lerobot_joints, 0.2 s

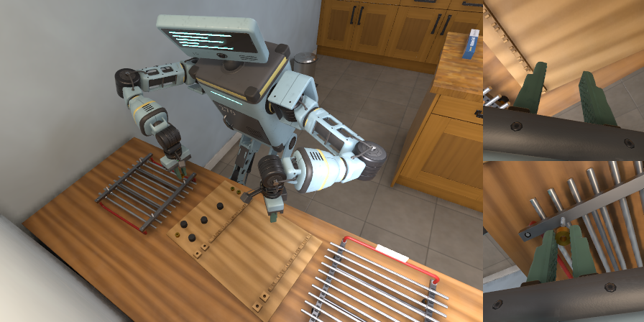R joints 127 18 -111 107 -83 70 -1, 433 -43 915, 0 1 -100, 100 -8 0, 16. L joints 86 78 -52 120 90 -101 0, 396 398 985, -1 -1 -100, -66 -75 1, 38. Torso joints 428. Base. Camera 809 694 1754, -50 -49 -71, -65 76 -8
{"right_j1.pos": 127.1, "right_j2.pos": 18.4, "right_j3.pos": -111.4, "right_j4.pos": 106.6, "right_j5.pos": -82.6, "right_j6.pos": 69.9, "right_j7.pos": -0.8, "right_grip.pos": 14, "left_j1.pos": 85.7, "left_j2.pos": 77.8, "left_j3.pos": -52.4, "left_j4.pos": 120.3, "left_j5.pos": 90.2, "left_j6.pos": -101.2, "left_j7.pos": -0.4, "left_grip.pos": 35, "t1.pos": 428.4, "forward.pos": 0.0, "left.pos": 0.0, "turn_left.pos": 0.0}

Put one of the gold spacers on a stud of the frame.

{"right_j1.pos": 125.4, "right_j2.pos": 18.1, "right_j3.pos": -112.5, "right_j4.pos": 106.2, "right_j5.pos": -84.7, "right_j6.pos": 68.6, "right_j7.pos": -0.2, "right_grip.pos": 0, "left_j1.pos": 85.7, "left_j2.pos": 77.8, "left_j3.pos": -52.4, "left_j4.pos": 120.3, "left_j5.pos": 90.2, "left_j6.pos": -101.2, "left_j7.pos": -0.4, "left_grip.pos": 35, "t1.pos": 428.4, "forward.pos": 0.1, "left.pos": 0.1, "turn_left.pos": 0.0}
